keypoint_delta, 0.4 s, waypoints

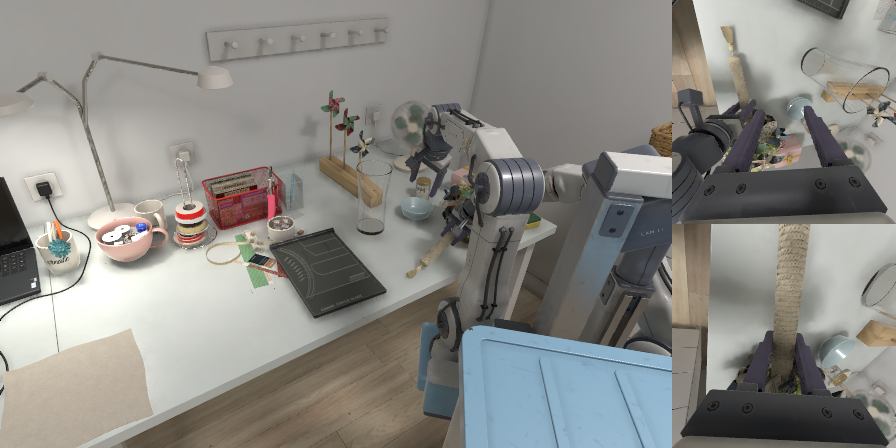R 351 731 1046, -15 87 47, -69 -43 57, 29. L 242 539 1016, -2 90 43, -70 -32 64, 58. Camera 786, 1 55 84, 100 -1 0

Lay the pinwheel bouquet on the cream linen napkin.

R515429488456482522495504485 L507485498497498502498500504
